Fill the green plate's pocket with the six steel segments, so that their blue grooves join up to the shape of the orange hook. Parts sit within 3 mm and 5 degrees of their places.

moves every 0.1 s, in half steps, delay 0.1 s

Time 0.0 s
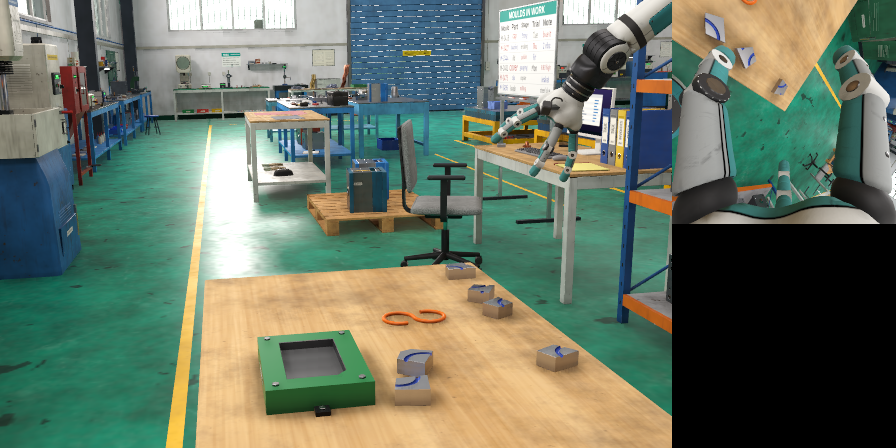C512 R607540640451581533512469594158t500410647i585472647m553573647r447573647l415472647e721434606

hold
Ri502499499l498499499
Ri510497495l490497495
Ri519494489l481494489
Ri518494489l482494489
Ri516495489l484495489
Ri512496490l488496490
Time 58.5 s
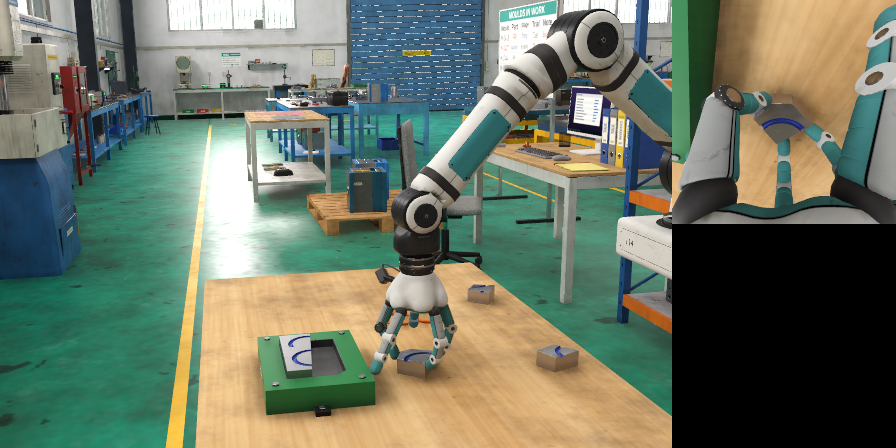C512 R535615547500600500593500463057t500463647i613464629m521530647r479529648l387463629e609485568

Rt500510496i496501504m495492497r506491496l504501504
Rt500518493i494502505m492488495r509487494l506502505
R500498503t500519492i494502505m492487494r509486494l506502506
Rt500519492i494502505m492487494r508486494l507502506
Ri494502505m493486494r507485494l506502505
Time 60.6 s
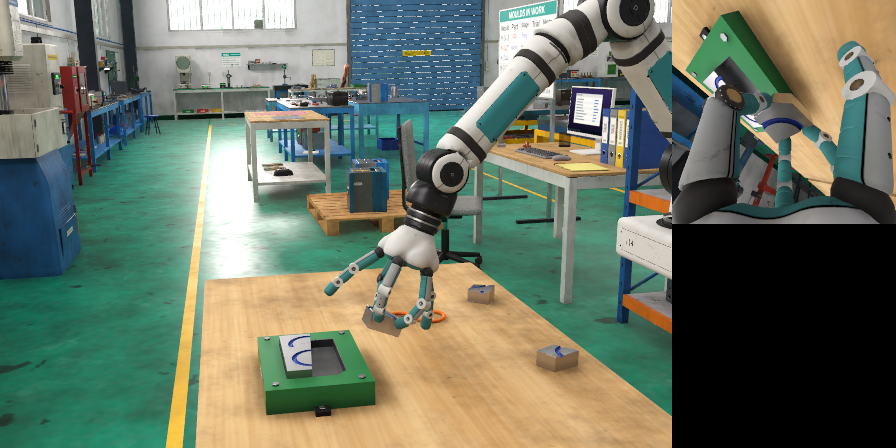C512 R519592539460591487509490401052t500464647i589471645m519527646r482527646l406469643e622473571

R464482482466572493500m498485495l503501502
R463486483466570493500r502484494l503501501
R464488485467570491500
R464492485469570485500
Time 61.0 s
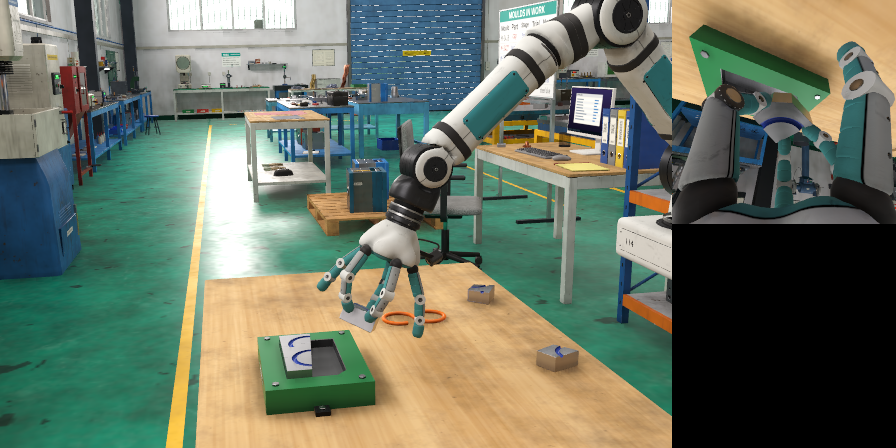C512 R511590535459590486457467416052t500463647i589471645m519526646r481526646l410471645e617477569

R464496485475568480500r501484495
R468500487482562473500
R472504488489556470500
R475506490495550469500m500486496r501485495
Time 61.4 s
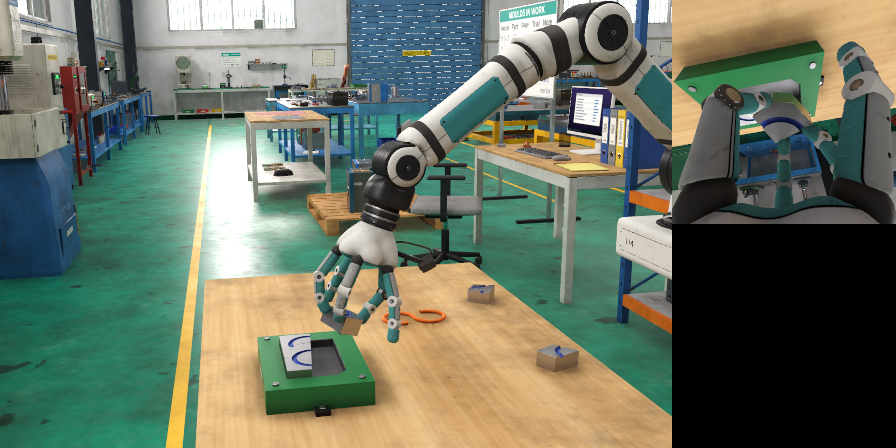C512 R503590531469595490418468453052t500463647i589471645m519526646r481526646l411471645e608487566

R479510492500542468500
R480512493502536470500
R483514493503530475500m500486495r500484494
R488514496504524481500
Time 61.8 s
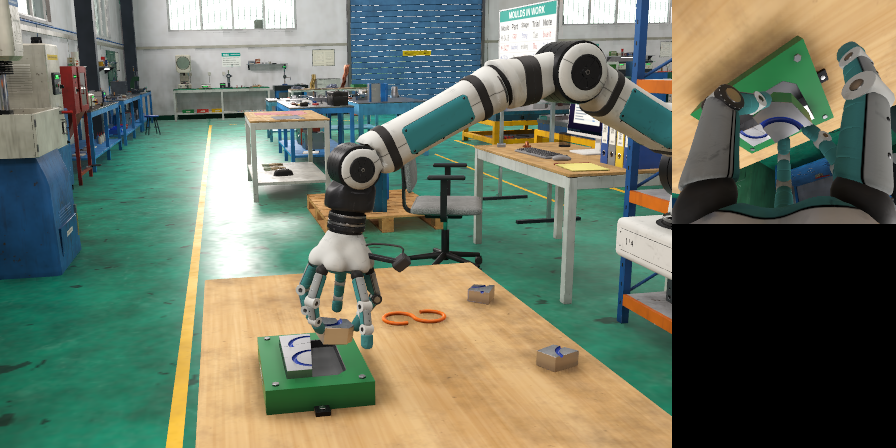C512 R499594529490599497402490482052t500463647i589471645m519526646r481526646l411471645e597505562

R492516497504518488500
R496518499502510494500
R500514500500506497500
hold
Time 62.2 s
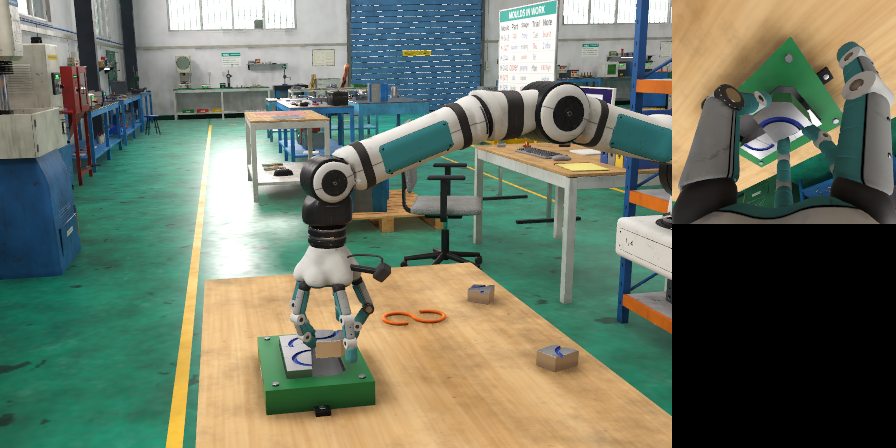C512 R497599528499600500400499493052t500463647i589471645m519526646r481526646l411471645e593515560

R502496504500500500500m502486496r499485495
R502494504
hold
hold
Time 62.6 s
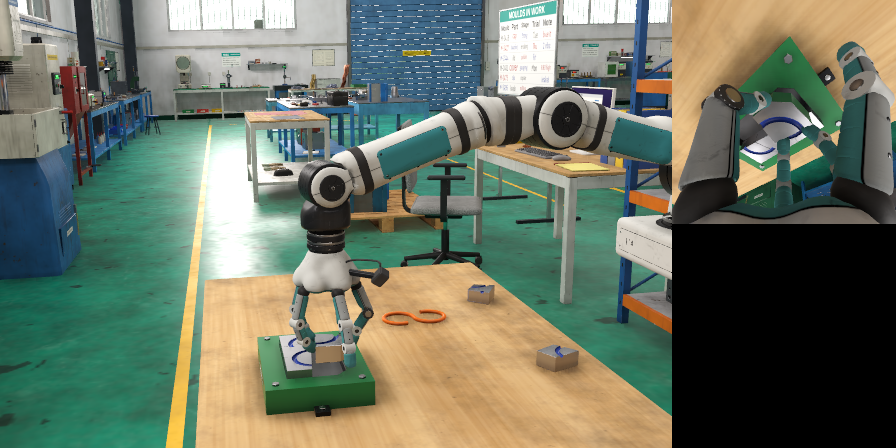C512 R497600529499600500400499494052t500463647i589471645m519526646r481526646l411471645e593516560

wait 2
R502496501501500498500
R497500500502502497500
R497504500
R500504500t500521491m503486495r498485495
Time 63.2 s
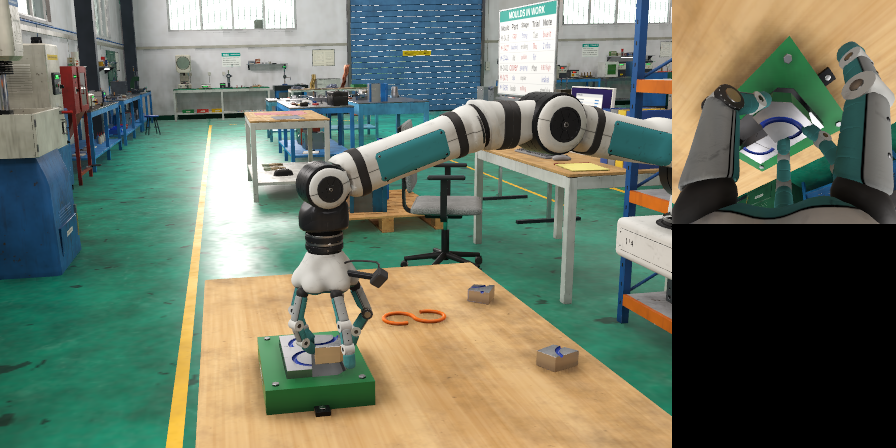C512 R497601528501600501400501495052t500463647i589471645m519526646r481526646l411471645e592520560

R502502501500500500500
R500504503
R498506503
R496504502
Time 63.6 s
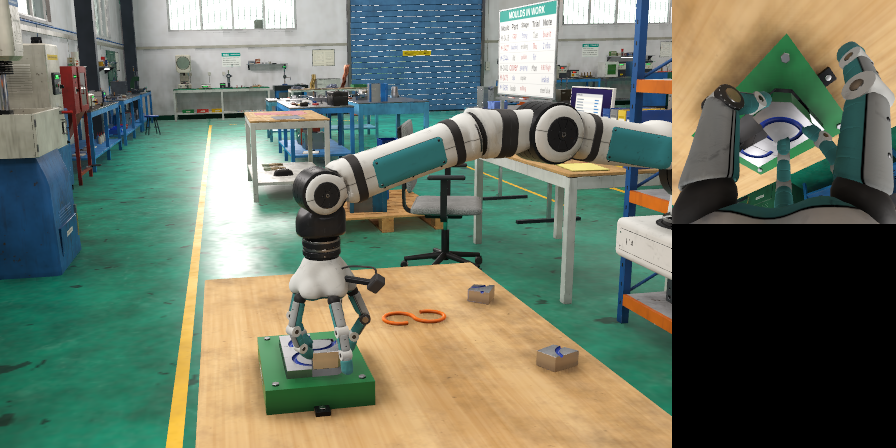C512 R496603528501600501400501495052t500463647i589471645m519526646r481526646l411471645e591523559

R499502502
R502504501
R502506501
R503504500m503486496r498485495
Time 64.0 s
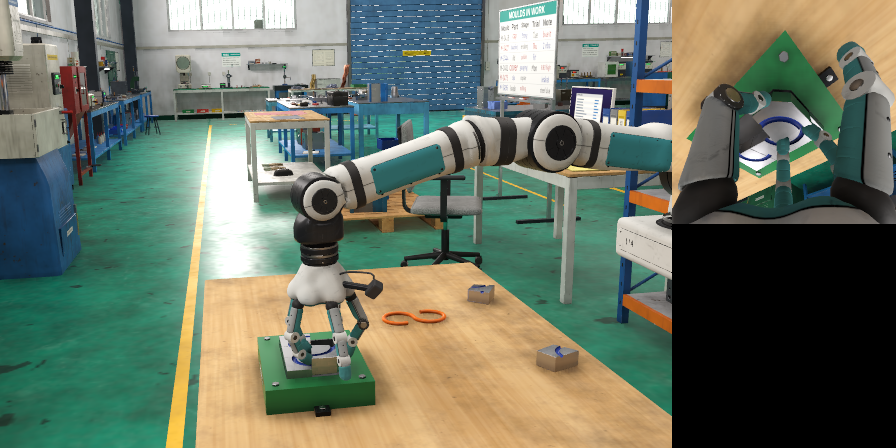C512 R496605528501600501400501495052t500462647i589471645m520525646r480525646l411471645e591526559

hold
hold
hold
R504500501t500516494m501492498r500491497
Rt500505499m501497500r500497500
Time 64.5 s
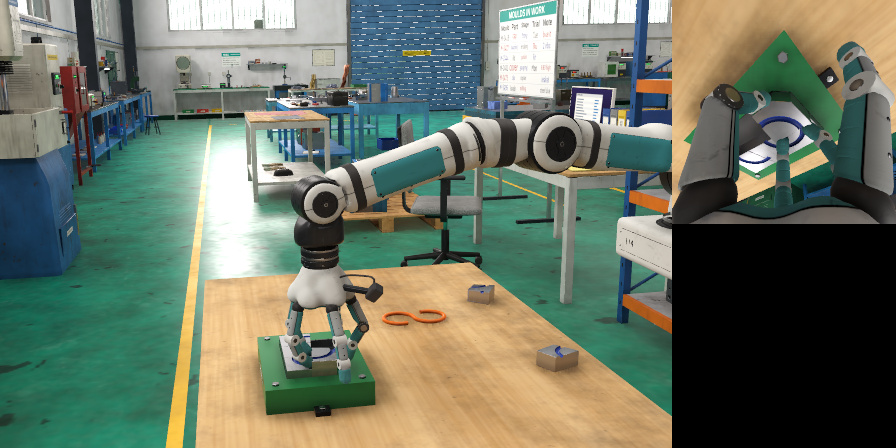C512 R496606528501600501400501495052t500462647i589471645m520525646r480525646l411471645e591525559

R503498502t500499500m501500500r500501500
R503494502m501501500
R505484503r499501500
R507472507500496500500t500496500i511496494m503506501r496506501l490497495
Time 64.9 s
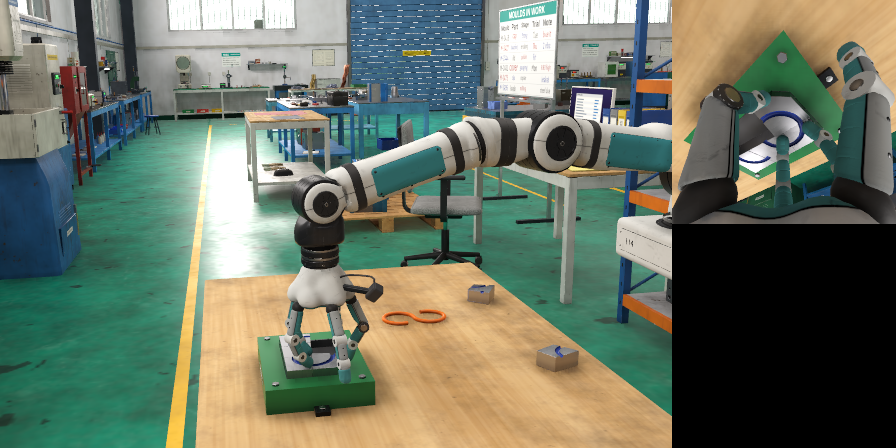C512 R496605528501600501400501495053t500461647i589471645m521525646r480525646l411471645e591524559

R513468516500490503500i516495491m504507501r496507501l487496493
R521474525499486504500t500498500i514495492l483495490
R527476531497482510500t500501500i512496491m502504500r499504500l485495489
R531478536498476516500i510497492l489496492
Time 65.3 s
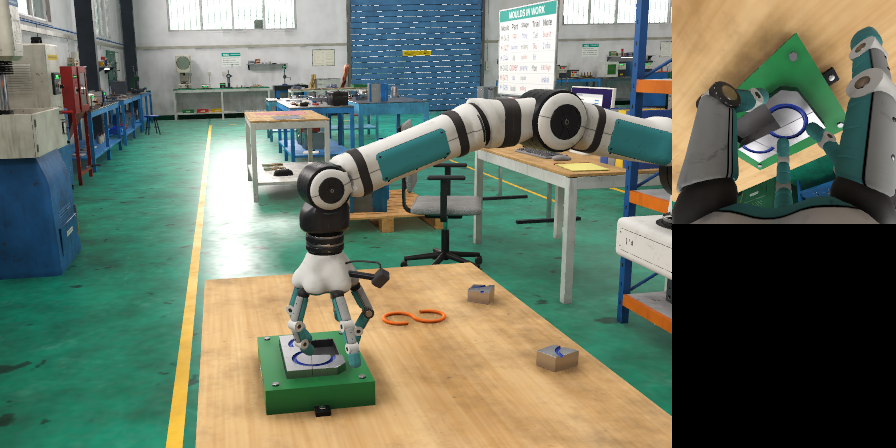C512 R498600531498600501401498487065t500458647i603467637m524531647r476531647l397467637e595509562

R536480543498472520500l493497494
R541482546498470523500l496499496
R548482554500466524500i502499498
R553482560504460525500
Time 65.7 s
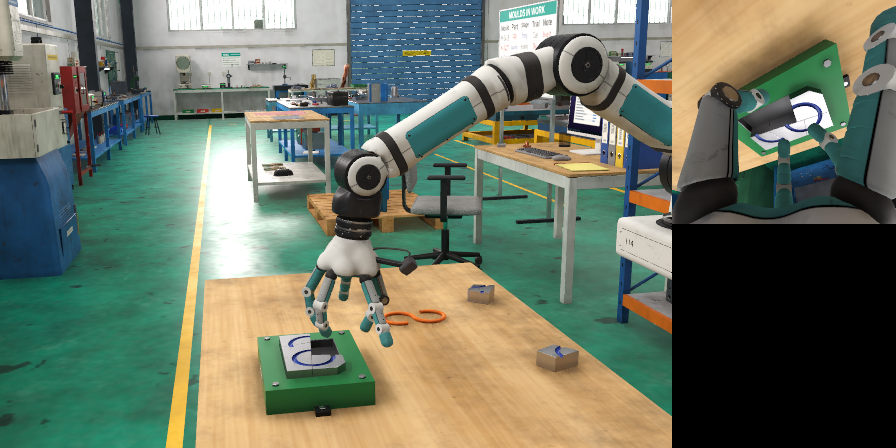C512 R506596540481598497408482466065t500459647i612464630m524533646r476533647l389464630e607487568

R557484568509456526500
R562486571511454525500
R567488579515450520500
R570490584521448515500
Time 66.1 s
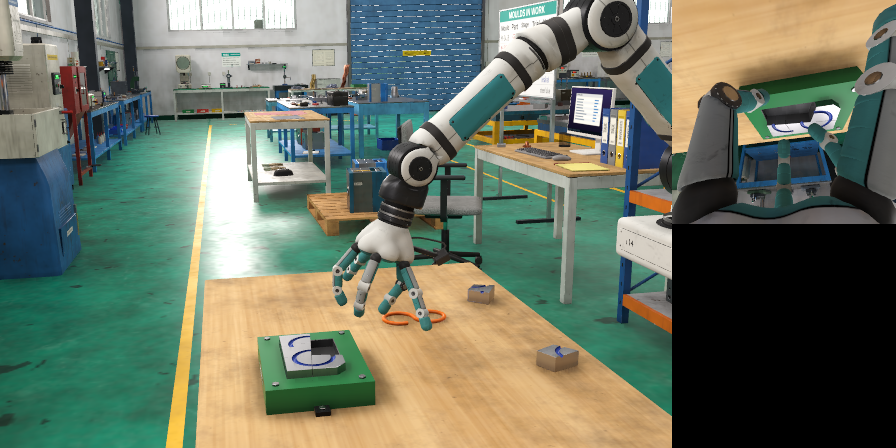C512 R518593554464593494430469436065t500459647i612463629m524533646r476533647l388464629e622472577

R572490585526446511500
R572492585530444506500
R572494588532446500500
R574496589531446498500
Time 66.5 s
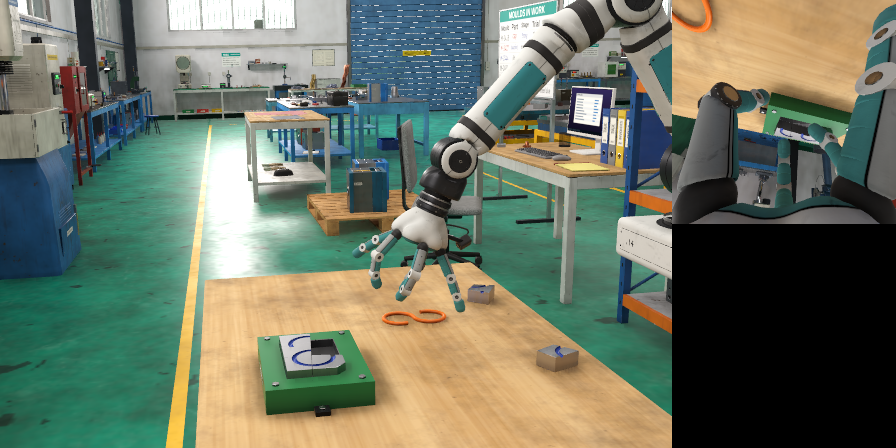C512 R533591573459591496465480408065t500459647i612463629m524533646r476533647l388464629e634464584

R574496589532444496500
R571498590532444496500
R571500590532444496500
R572502588533444494500
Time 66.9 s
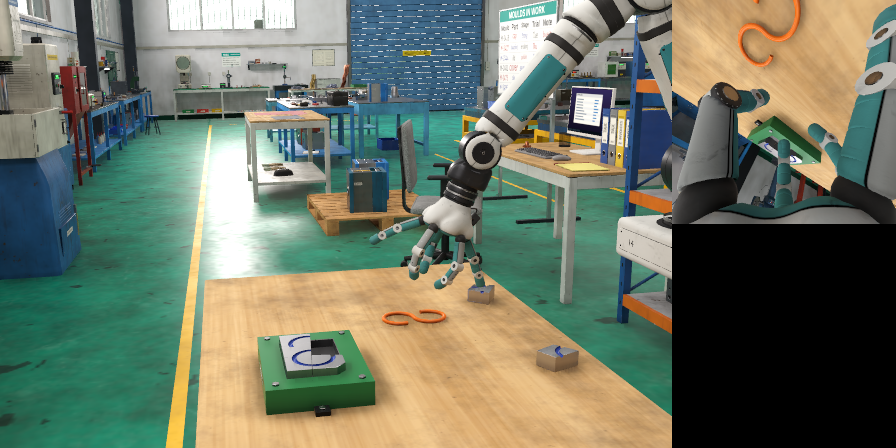C512 R548591593461592501506504400065t500459647i612463629m524533646r476533647l388464629e645459589

R572504588533446489500
R571506587532446486500
R569510586531446480500
R569510586529446474500
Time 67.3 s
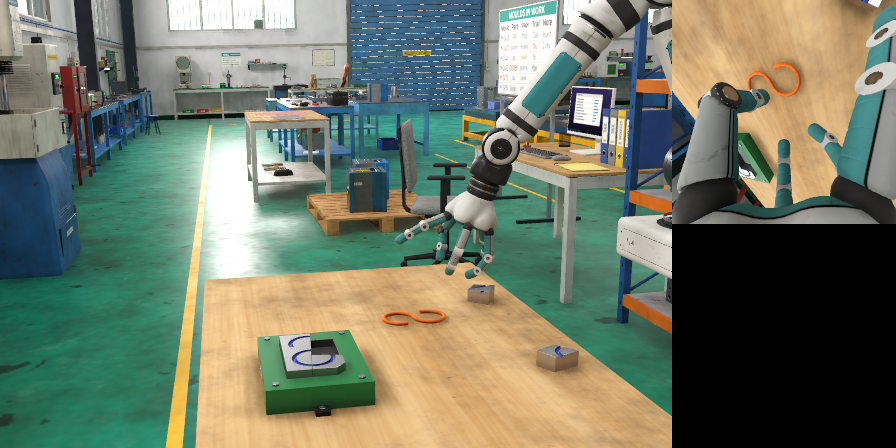C512 R564592611466594508546524415065t500459647i612463629m524533646r476533647l388464629e652458592

R567514585526446470500
R564518582522448469500
R556524574516454470500
R545526561514460473500
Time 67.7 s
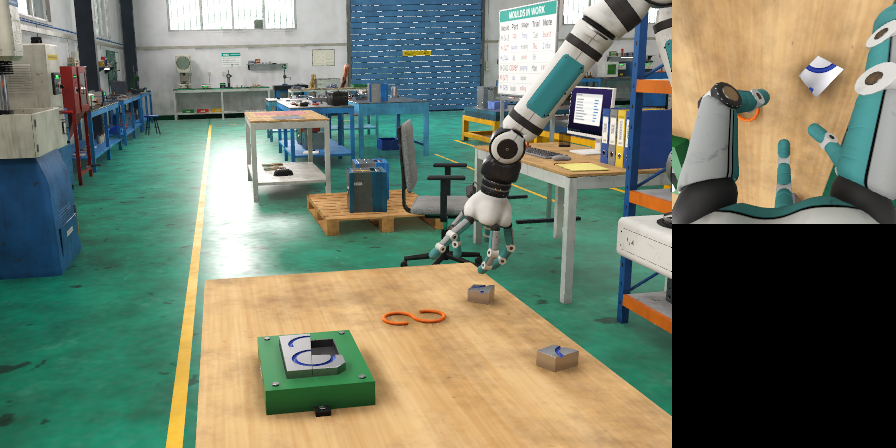C512 R579596629482597514580523445065t500459647i612463629m524533646r476533647l388464629e651458596

R532526542510472483500
R520526524505484489500
R511516513
hold
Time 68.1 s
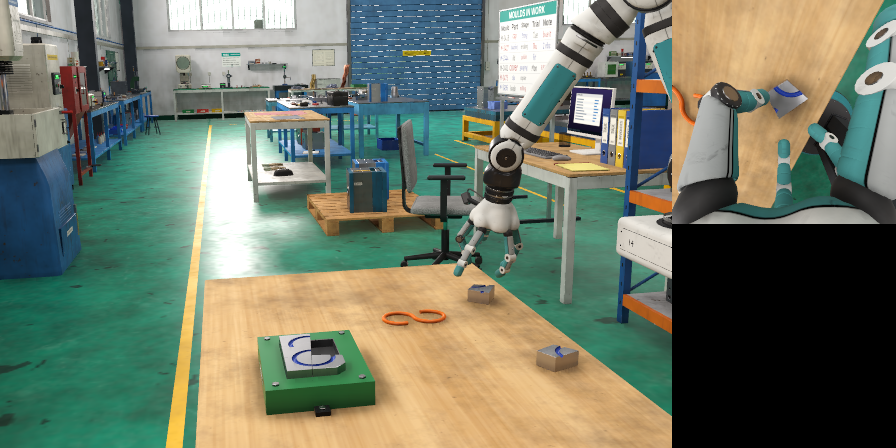C512 R585602637491598517591515462065t500459647i612463629m524533646r476533647l388464629e647460599

hold
hold
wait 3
R501500498
hold
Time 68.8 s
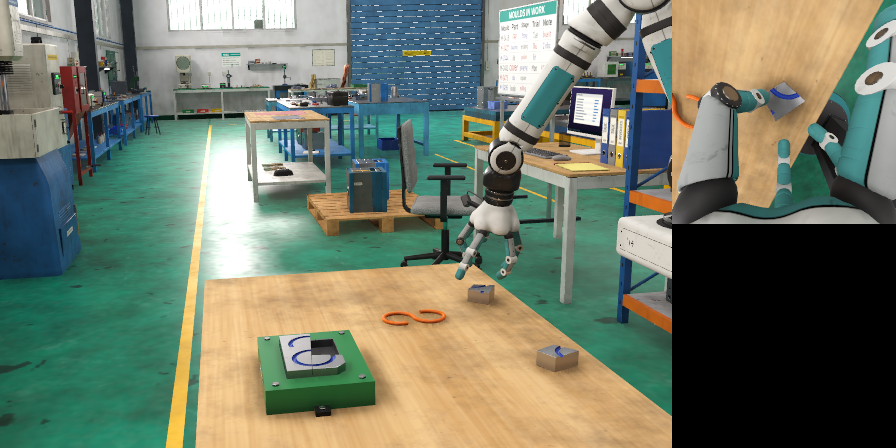C512 R585602638491598518591515461065t500459647i612463629m524533646r476533647l388464629e647460599

hold
hold
R500512503
R498528506499498502500
R493540510497498505500
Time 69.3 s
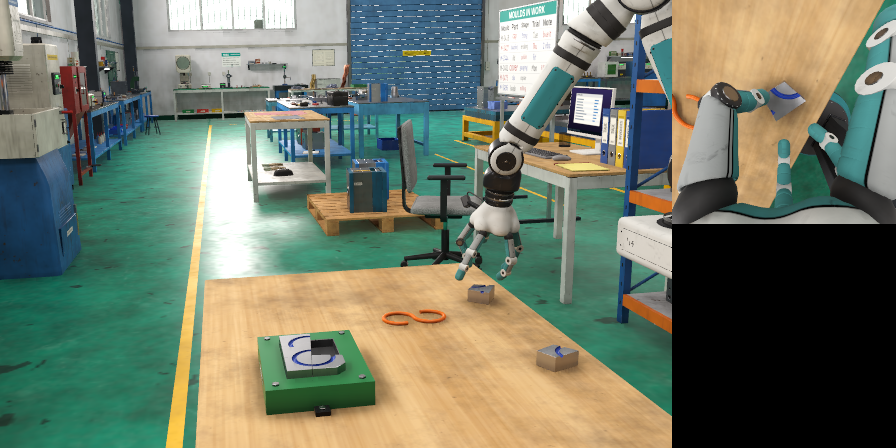C512 R585604638491598517591515462065t500459647i612463629m524533646r476533647l388464629e644461601

R492546511495498507500
R496544509
R499538504499500502500
R500526500
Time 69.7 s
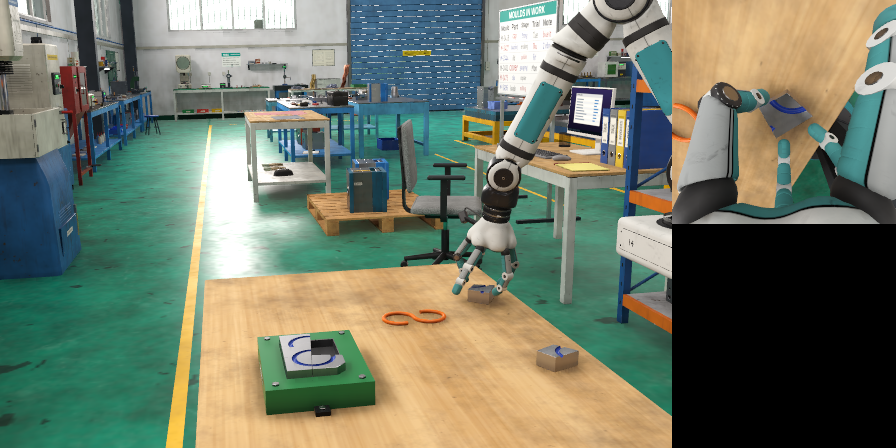C512 R583614640488598515591517462065t500459647i612463629m524533646r476533647l388464629e636465606

R500516500
hold
R503500500
hold
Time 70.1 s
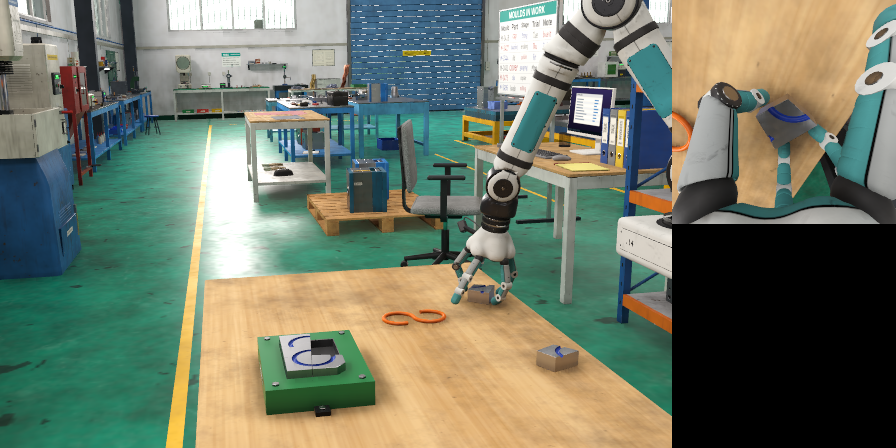C512 R583617640488598515591517462065t500459647i612463629m524533646r476533647l388464629e635466607

hold
hold
Rt500504500m498498500r502497500
Rt500508500m496495500r504494500
Rt500511500m494492500r506491500
